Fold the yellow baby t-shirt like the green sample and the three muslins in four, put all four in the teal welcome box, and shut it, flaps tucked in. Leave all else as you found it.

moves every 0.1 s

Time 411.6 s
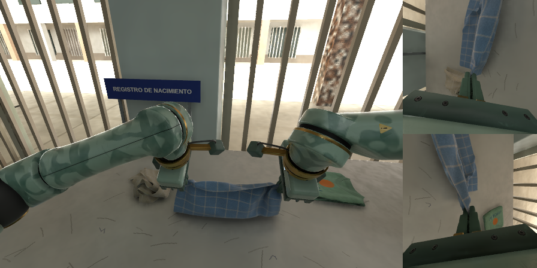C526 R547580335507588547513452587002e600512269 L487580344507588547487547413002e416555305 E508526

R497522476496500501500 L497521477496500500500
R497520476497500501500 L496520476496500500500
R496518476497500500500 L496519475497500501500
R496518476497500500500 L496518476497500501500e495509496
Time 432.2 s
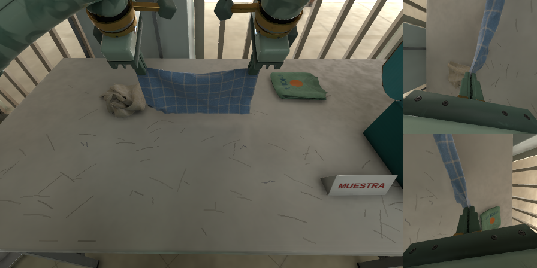C550 R530560348500591541501459591002e589500287 L464559349500592540499540408002e405538297 E500550

hold
hold
hold
hold
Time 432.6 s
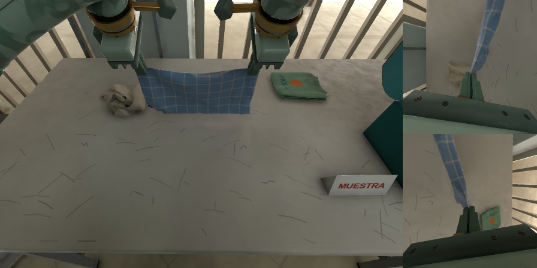C550 R530560348500591541501459591002e589500287 L464559349500592540499540408002e405538297 E500550

hold
hold
hold
hold
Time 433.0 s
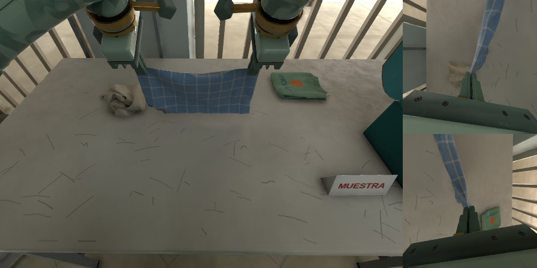C550 R530560348500591541501459591002e589500287 L464559349500592540499540408002e405538297 E500550

hold
hold
L500500499
R500504499 L500504499501500500500
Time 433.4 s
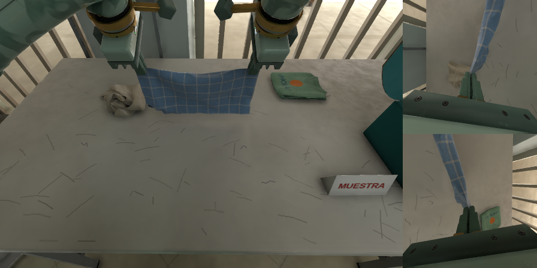C550 R530560348500591541501459591002e589500287 L464560349500592540499540408002e405538297 E500550

R500509499501500500500 L500509499
R500514498 L501514498502500500500
R500517496502500500500 L501518495502500499500
R500519495 L500519494502500499500
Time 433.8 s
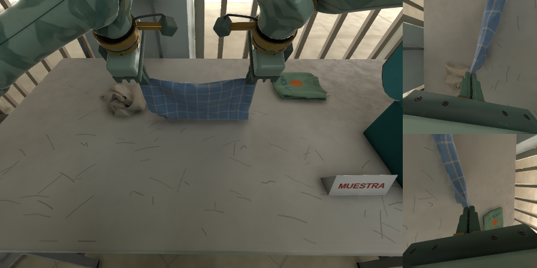C550 R530567347500590543500457590002e590502288 L464567348501590543500543410002e404543296 E500550

R500519493 L500519493502500500500
R500519490 L500520490
R501520486 L501520486499500500500
R500520483499500500500 L500520482498500500500
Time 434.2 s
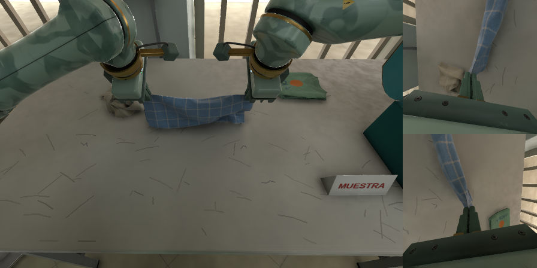C550 R530576343500590543501457590002e591506289 L464576343501590543500543410002e401549294 E500550

R500520480e503504500 L500520479498500500500e493513494
R500520478498500500500e502502500 L500520478498500500500
R500518478498500500500e503505501 L500518478498500500500
R500517478498500500500e504506501 L500517478498500500500
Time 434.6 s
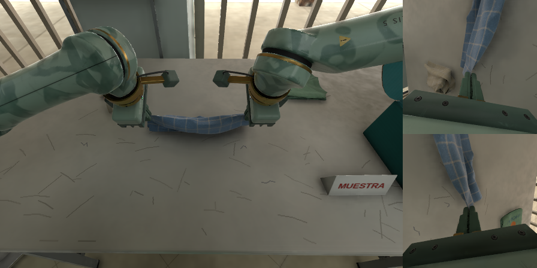C550 R529584334500591540501460591002e593508290 L464584334501591541500541409002e398554291 E500550

R500516478498500500500 L500517478497500500500
R500515478497500500500 L500515479497500500500
R500514478497500500500 L499514478497500500500
R500513478497500500500 L500513477497501500500
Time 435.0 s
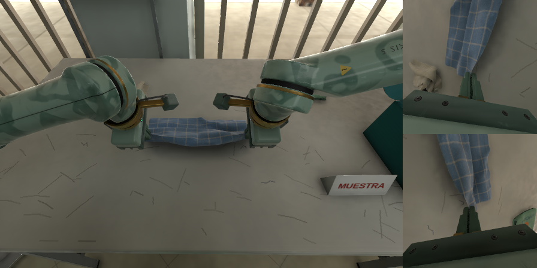C550 R529591324500593537501463593002e593511290 L464591325501593537500537407002e395556288 E500550

R500512478497500500500 L500512478497501500500
R500511479497500500500 L500511480497500500500
R500509481 L500509481497500500500
R500507482498500500500 L500508482
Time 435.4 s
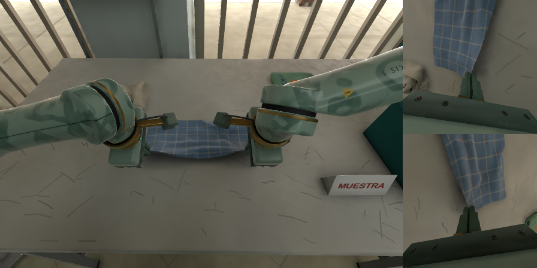C550 R529596315500594534501466594002e594513291 L464596316501594534499534406002e394558287 E500550

R500506483498500500500 L500507482498500500500
R500506483498500500500 L500506483
R500506484498500500500 L500505485498500500500
R500505485498500500500 L499504485497500500500e500503499
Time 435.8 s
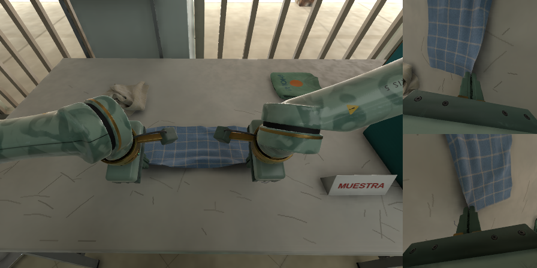C550 R529598308500595531501469595002e594514291 L464599309501595531499531405002e393559286 E500550

R500503486498500500500 L499504486e500503499
R500502490 L500502490499500500500e499501499
R500501493499500500500 L500500493499500500500e501499500
L500500496
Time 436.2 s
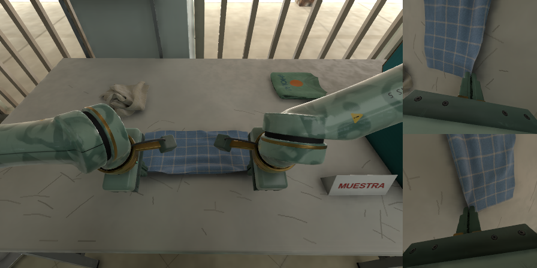C550 R529599304500596529501471596002e594515292 L464599305501596530499530404002e392559285 E500550

hold
hold
R500499499499500500510 L500500499499500501510
R500499498498500500520 L500500498497500501520
R500499498496500500500 L500499498496500500500
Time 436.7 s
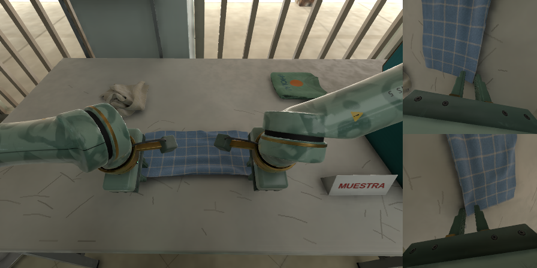C550 R529599304500596527501473596022e594515291 L464600305500596527499527404022e393559286 E500550

R500499496495499500500 L500498496495499500500
R500499493494500500500 L500498493493499501500
R501498491493500500505 L500498491492500501504
R501497492492500500500 L500497492493500500500
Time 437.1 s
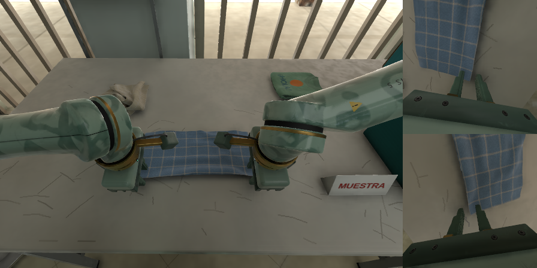C550 R529599301500598518500482598027e595515291 L464599302499598518500518402026e393556287 E500550

R500494494493502500503 L500494494493499500504
R499488497495505500500 L500488496494495500500
R500481499496507501503e501490495 L500481499496492499503
R500475501496508501500e505486493 L500476500497492499500
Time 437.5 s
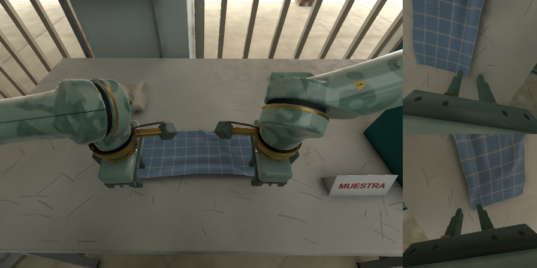C550 R529594300500600510507490599033e596513289 L464594301500600509506509401033e393550288 E500550

R500474502496509501503 L500475500497491499503
R500481504497510501500 L500480501497490499500
R500488506498512500503 L500487501498489498500
R499491510498514500500 L502492501500487497500
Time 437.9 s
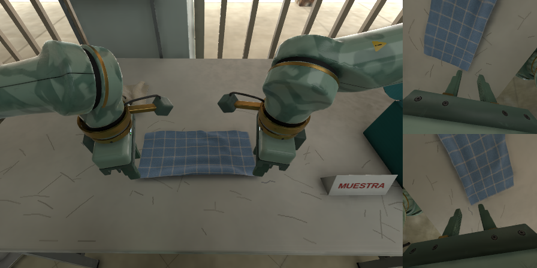C550 R529585302500600505522495597039e597509288 L464585301501600506521505402036e393542290 E500550

R498493515499516500500 L503494500501486497505
R498495519499517500500 L505495500501486497500e500498500
R497496523499516500504 L506495501501486496500e500499500
R496496525499516500500 L508496501500486496500e502498502
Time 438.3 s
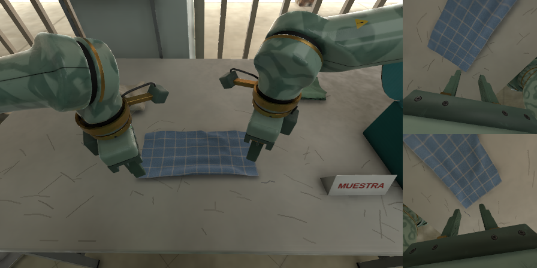C550 R528583311501600503546497589043e594510289 L466583302505600508542505409041e393541290 E500550

R496496526499516500503 L509496500500486496505
R495496527499516500500 L510496500501486496500
R494497525499516500500 L510497500501486497500
R494498523500516500500 L510498500501485497500
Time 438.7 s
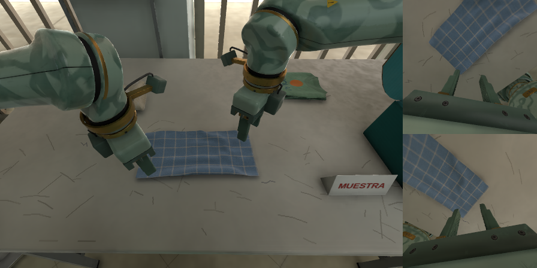C550 R526582322501600500566499575046e589511292 L470582302508599510561503421046e395539291 E500550

R494498521500517500505 L511498501501485496504
R493498515500516500500 L511498501501486496500
R492499511500515501500 L511499501502486497500
R491500508500515501500 L511500501503485497500
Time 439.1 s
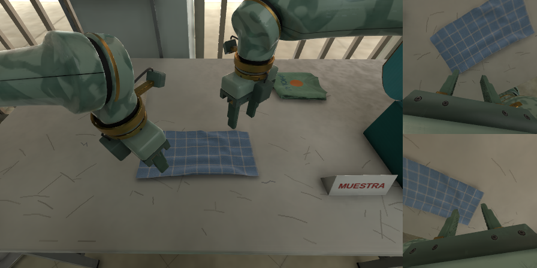C550 R523581330501600499582500557051e584512295 L475581303510599514577501436050e398536293 E500550

R489501506500514500503 L512501501504484498504
R485501505500514500500 L513501502504484499500e515496509
R483502504500514500500 L514502502504485499500
R481503504500514500500 L515503502504485498500
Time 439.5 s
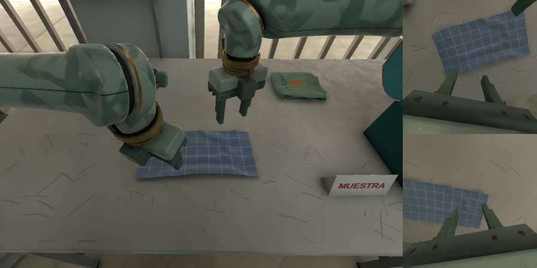C550 R517582332501600498593500537054e578514297 L481582303508597522590502457054e405534297 E500550

R478503504500514500503 L515503502504484498503
R475504503500514500500 L516503502504484498500
R474504502500513500500 L517504503504484498500
R473505501500513500500 L518505503504484499500
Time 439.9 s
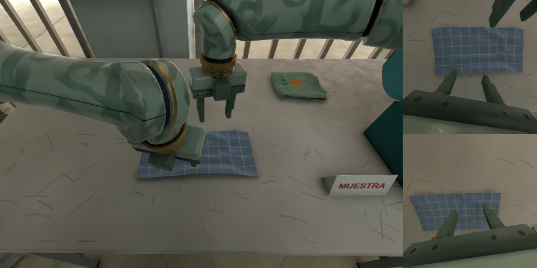C550 R508583334501600497598500519057e568516300 L487584305505596528597502477057e414530300 E500550

R473506501500514500503 L517506503504485499503
R478504500500511500500 L514504502504489499500
R485502500500507501500 L510502501502492499500
R492501499 L505501500501496499500
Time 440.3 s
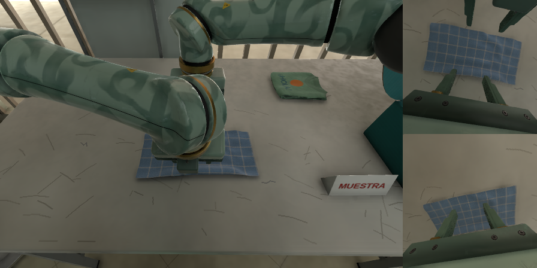C550 R497586335500600496600500500060e559519301 L494586306500594534600501499060e424527302 E500550

R498500499501501500500
R500500500
hold
L500500500
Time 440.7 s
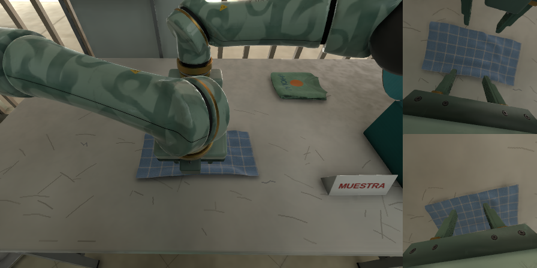C550 R497586335500600497600500499060e558519301 L495586306500594534600500499060e424527302 E500550

R500504499 L501503500e500508501
R500509498 L502507500e502510501
R500514498 L504512501
R500516497 L504514501
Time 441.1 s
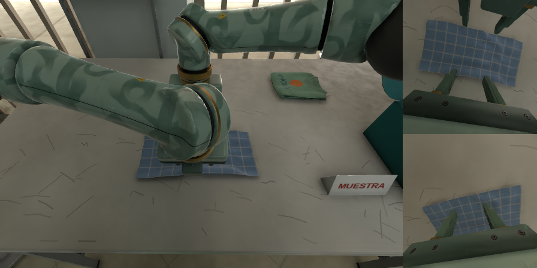C550 R497590334500600497600500499060e558521302 L495590307500594534600500499060e425531303 E500550

R499517497 L503514501
R499514499 L502513500
R500513499 L501512500
R500511498 L500511500
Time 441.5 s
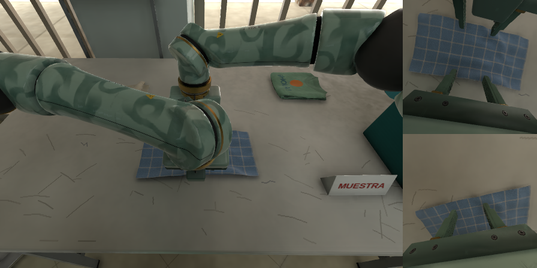C550 R496597334500600497600500499060e558525302 L496596307500594534600501499060e426535303 E500550

R500510498 L500509500
R500509499 L500508500
R500506499 L500506500500500499500
R500503499 L500504500
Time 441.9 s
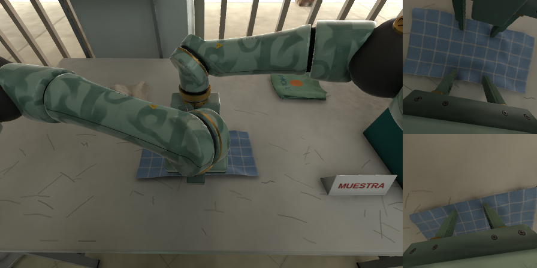C550 R496601333500600497600500499060e558528303 L496600307500594534600500499060e426539303 E500550

hold
R500500500
hold
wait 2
R500501499 L500501500
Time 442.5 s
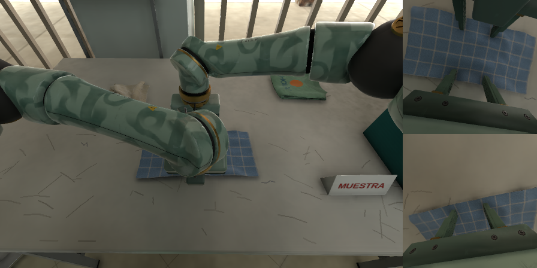C550 R496601334500600497600500499060e558528303 L496600307500594534600500499060e426539303 E500550

R500503499 L500502501
R500504499499500500500 L500503501
R500504499 L500503501
R500505499 L500503501
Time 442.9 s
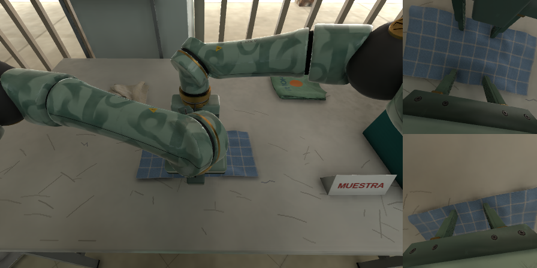C550 R496602334500600496600500499060e558529303 L496601308500594534600500499060e426540303 E500550

L500503501
R500504499
R500504499500500500490 L500504501500500500490
R500504499500500500490 L500503500500500500490
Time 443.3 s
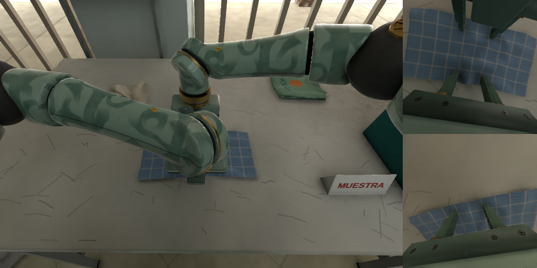C550 R496602334500600497600500499051e558529303 L496601308500594534600500500051e426540303 E500550

hold
R500504500499500500503 L499503500500500500503
R500504500499500500494 L499503500500500500494
R501504499499500500490 L500504500499500500490
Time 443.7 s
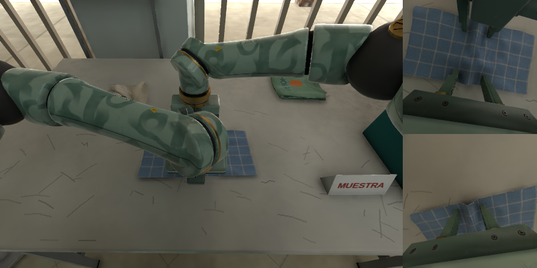C550 R496602334500600497600500499044e558529303 L496601308500594535600500499044e426540303 E500550

hold
R500504499499500500503 L500503500499500500503
R500504499499500500495 L499503500500500500495
R501504500500500500490
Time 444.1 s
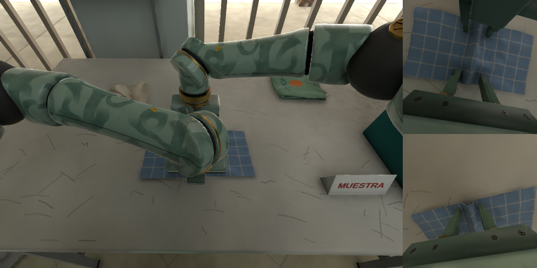C550 R496602334500600497600500499037e558529303 L496601308500594535600500500043e426540303 E500550

hold
R500504500499500500504 L500504500
hold
hold
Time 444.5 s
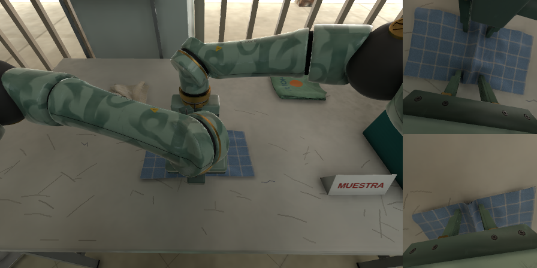C550 R496602334500600496600500499040e558529303 L496601309500594535600500500039e426540304 E500550

R501505499500500500490 L500503500499500500492
R501505499500500500490
R501504500
R500504500499500500503 L499504500
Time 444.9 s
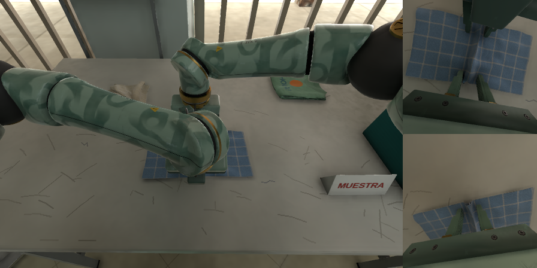C550 R496602334500600497600500499031e558529303 L496601308500594534600500500032e426540303 E500550

R500504500499500500495 L499504500500500500493
hold
hold
R501505499 L500503500
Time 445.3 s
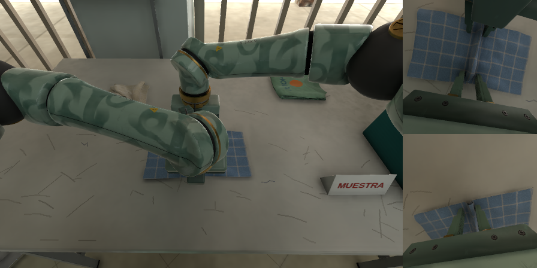C550 R496602334500600497600500499026e558529303 L496601309500594535600500500025e426540303 E500550

R501505499500500500490 L500503500499500500493
R500504499499500500490 L500504500
R500504500499500500495 L500504500500500500492
hold
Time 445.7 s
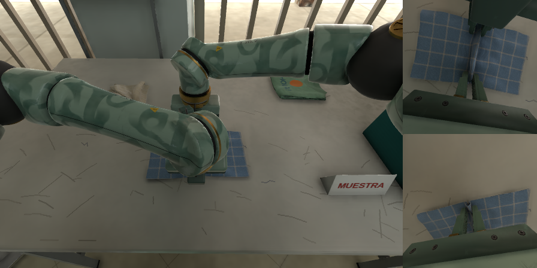C550 R496602334500600497600500499013e558529303 L496601309500594535600500500011e426540303 E500550

R501505500500500500493 L500504500499500500496
R501505500500500500493
hold
R501504500
hold
hold
hold
R501505500
hold
hold
hold
R501504500
hold
hold
R501505500
hold
L499504500
hold
R501504500
hold
R501505500
hold
hold
hold
R501504500
hold
hold
R501505500
hold
hold
hold
hold
hold
R501504500 L499505500
hold
R501505500 L499504500
hold
hold
hold
hold
R501504500
hold
R501505500
hold
hold
hold
hold
R501504500
hold
R501505500
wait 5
R501504500
hold
hold
hold
hold
R501503500 L499503500
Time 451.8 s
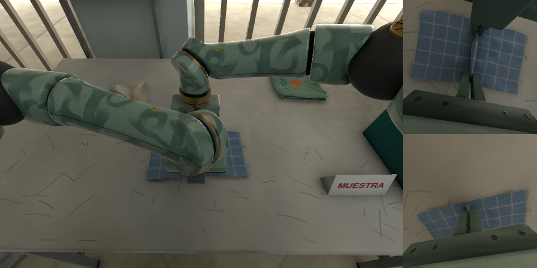C550 R496602334499600497600501499004e558529303 L496601309500594534600500500006e426540303 E500550

R501501500 L499501500
R501499500 L499499500
R500498500 L499498500500500500495
R500498499 L500498499
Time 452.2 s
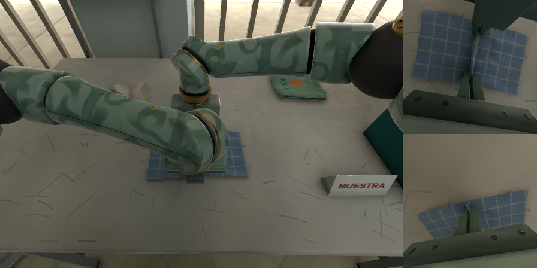C550 R496601333499600497600500499004e558528303 L496601308500594534600500500003e426539303 E500550

hold
hold
hold
R500500500
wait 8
R500501499500500500505
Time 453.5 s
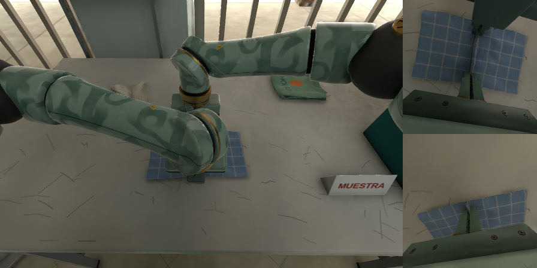C550 R496601333500600497600500499004e558528303 L496601308500594534600500500003e426539303 E500550

R500501499500500500495
R500501500
hold
hold
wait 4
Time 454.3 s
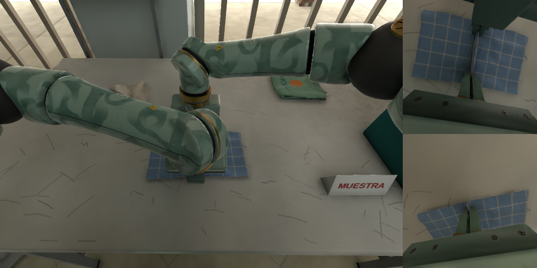C550 R496602333500600496600500499003e558528303 L496601308500594534600500500003e426539303 E500550

R500497499 L500497500
R500494499 L500494500
R500490500 L500491499
R500487500 L500489499
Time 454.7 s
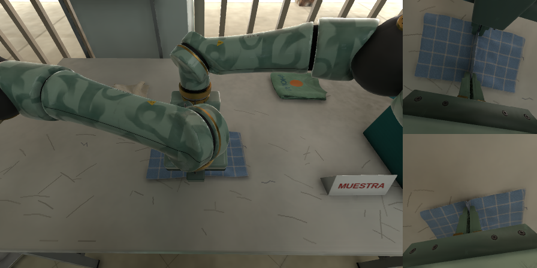C550 R496599333499600497600501499003e558527303 L496598308500594534600500500003e426538303 E500550

R501485499 L500487500501501500500
R501485499 L500485500
R500484500 L500484499500500501500
R500483500500500499500 L500484499
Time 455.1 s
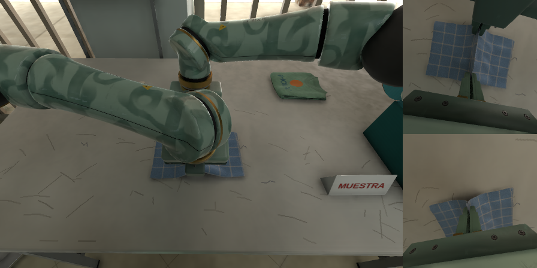C550 R496592333500600497600500499003e559523302 L496592308500594534600500499003e426532303 E500550

R500482499 L500483500
R500481499 L499482500
R501480499500503500500 L499481499500503500500
R502478499500506501500 L500479499500506501500e497490498
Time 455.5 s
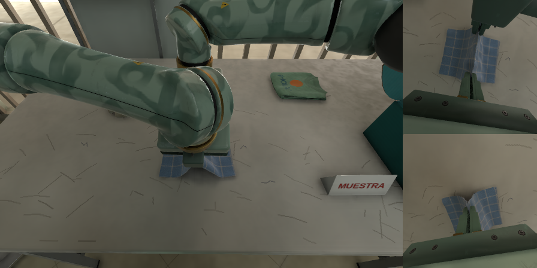C550 R497584333500600497600500496003e559518301 L496584308501594534600500496003e425526302 E500550

R504476499500507501500 L500476499500507502500e497490498
R506474499500507501500 L499474500500507502500
R507474498500507501500 L499474500501507501500
R507474498500507501500 L500475499500507501500
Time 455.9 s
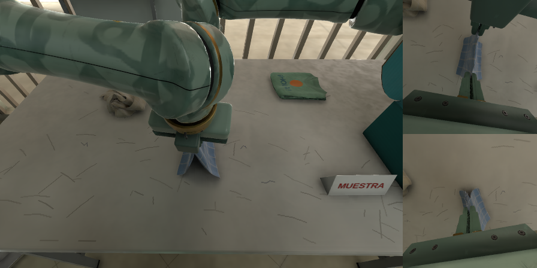C550 R499573333497600497599502486003e562512299 L496573308503594535599502485003e423521301 E500550

R507477499499508501500 L500477499500507502500
R508479499500508501500 L500479500501508502500
R508481498501510502500 L500482500501510502500
R508483497501512502500 L500483500501512502500
